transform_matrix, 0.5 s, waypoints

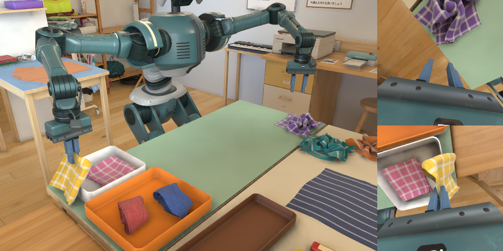R 257 -644 103, 0 -4 -100, -1 -100 4, 4. L 468 295 119, -1 0 -100, -77 -63 1, 35. Base. Camera 1028 -982 565, -62 66 -42, 73 69 -1
right matrix: 1.000 -0.010 -0.002 0.257 -0.010 -0.999 -0.039 -0.644 -0.002 0.039 -0.999 0.103; gripper: 0.004
left matrix: 0.633 -0.774 -0.007 0.468 -0.774 -0.633 -0.005 0.295 -0.001 0.008 -1.000 0.119; gripper: 0.035
base: 0.000 0.000 0.000

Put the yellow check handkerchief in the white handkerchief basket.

right matrix: 1.000 -0.010 -0.003 0.258 -0.010 -0.988 -0.157 -0.580 -0.001 0.157 -0.988 0.064; gripper: 0.000
left matrix: 0.633 -0.774 -0.007 0.468 -0.774 -0.633 -0.005 0.295 0.000 0.008 -1.000 0.119
